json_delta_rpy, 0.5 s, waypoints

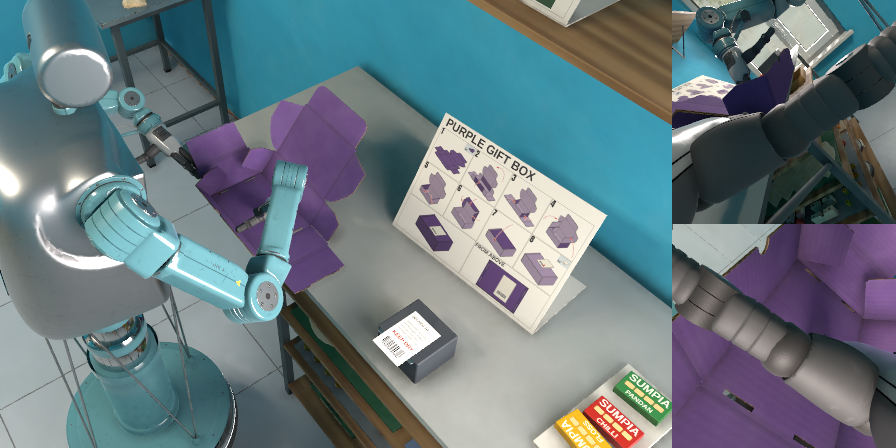R 424 -85 817, -1 -30 -95, 9 95 -30, 96, tips 122 1 31, 27 144 96, 4 159 95. L 314 273 780, 12 -30 -95, -34 88 -32, 96, tips 122 -1 31, 27 -143 97, 5 -153 103. Base. Camera -55 -1108 2091, 35 57 -74, 85 -53 -1

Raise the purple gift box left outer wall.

{"right": {"position": {"x": -3.2, "y": -5.6, "z": -10.0}, "rotation": {"roll": -4.3, "pitch": 1.5, "yaw": 0.1}, "thumb": {"thumb_x": -0.1, "thumb_y": -0.4, "thumb_z": -0.2}, "index": {"index_x": -0.5, "index_y": -0.5, "index_z": 0.7}, "middle": {"middle_x": 2.5, "middle_y": -16.0, "middle_z": 18.0}}, "left": {"position": {"x": 14.8, "y": -24.1, "z": 41.4}, "rotation": {"roll": 7.8, "pitch": 3.3, "yaw": -5.4}, "thumb": {"thumb_x": 0.0, "thumb_y": 0.1, "thumb_z": 0.0}, "index": {"index_x": -1.3, "index_y": 0.0, "index_z": -0.2}, "middle": {"middle_x": -2.6, "middle_y": -6.1, "middle_z": -9.1}}, "base": {"forward": 0.1, "left": 0.0, "turn_left": 0.0}}
